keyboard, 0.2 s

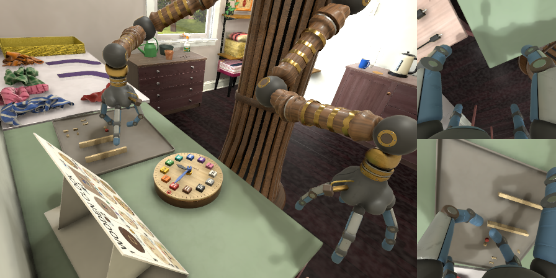R -299 516 841, 0 100 0, -99 0 -14, 25, tips 0 -23 163, 146 0 157, 0 22 163, -146 0 158. L 411 496 407, 0 100 0, -87 0 50, 195, tips 0 110 179, 110 0 179, 0 -110 179, -110 0 179. Base. Camera 603, 6 54 84, 99 -10 0

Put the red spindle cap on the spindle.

R> a49 f18 w35 q2
